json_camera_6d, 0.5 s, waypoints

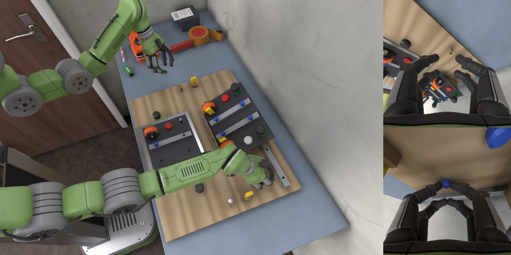R 274 174 811, 65 33 68, -7 -87 49, 13, tips 19 -16 146, 18 13 145, -18 6 143, -18 -6 143. L -115 -259 947, 34 59 73, 51 -77 38, 31, tips 18 23 146, 18 -24 147, -18 -23 147, -18 23 147. Base. Camera 856, -8 -49 -87
{"right": {"position": [0.274, 0.174, 0.811], "rotation": [-0.756, 0.369, 0.540, -0.074, -0.869, 0.490], "gripper": 0.013, "thumb": [0.019, -0.016, 0.146], "index": [0.018, 0.013, 0.145], "middle": [-0.018, 0.006, 0.143], "ring": [-0.018, -0.006, 0.143]}, "left": {"position": [-0.115, -0.259, 0.947], "rotation": [-0.790, -0.240, 0.564, 0.506, -0.774, 0.381], "gripper": 0.031, "thumb": [0.018, 0.023, 0.146], "index": [0.018, -0.024, 0.147], "middle": [-0.018, -0.023, 0.147], "ring": [-0.018, 0.023, 0.147]}, "base": [0.000, 0.000, 0.000]}

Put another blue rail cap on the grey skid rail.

{"right": {"position": [0.273, 0.161, 0.790], "rotation": [-0.756, 0.369, 0.540, -0.073, -0.869, 0.490], "gripper": 0.000, "thumb": [0.019, -0.010, 0.145], "index": [0.018, 0.007, 0.143], "middle": [-0.018, 0.008, 0.143], "ring": [-0.018, -0.008, 0.144]}, "left": {"position": [-0.116, -0.259, 0.947], "rotation": [-0.790, -0.240, 0.564, 0.506, -0.774, 0.381], "gripper": 0.030, "thumb": [0.018, 0.023, 0.147], "index": [0.018, -0.023, 0.147], "middle": [-0.018, -0.023, 0.147], "ring": [-0.018, 0.023, 0.147]}, "base": [0.000, 0.000, 0.000]}
